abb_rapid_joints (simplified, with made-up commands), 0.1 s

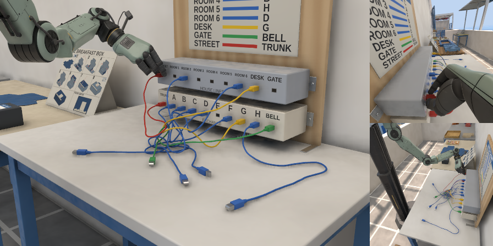R joints -8 33 70 -53 -101 136, 729 -106 181, 52 -37 -77, -58 -81 0, 2, tips 16 43 147, 21 74 151, 8 54 76, -14 51 67. Torso joints 757. Base. Camera -422 -690 366, 88 38 -27, 39 -92 -2
MoveAbsJ [-8.4,33.3,70.2,-53.1,-101.1,135.6], v10, fine, tool0;
g_MoveTo 2.0;
Set_thumb [16.4,42.6,147.4];
Set_index [21.1,73.7,150.6];
Set_middle [8.4,53.8,75.5];
Set_ring [-13.5,51.4,67.1];
Set_torso [757.4];
Set_base [0.0,0.0,0.0];

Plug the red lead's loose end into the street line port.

MoveAbsJ [-8.7,33.0,71.6,-53.4,-102.0,134.8], v60, fine, tool0;
g_MoveTo 3.1;
Set_thumb [16.8,40.7,146.9];
Set_index [20.5,76.2,150.5];
Set_middle [8.2,54.0,76.2];
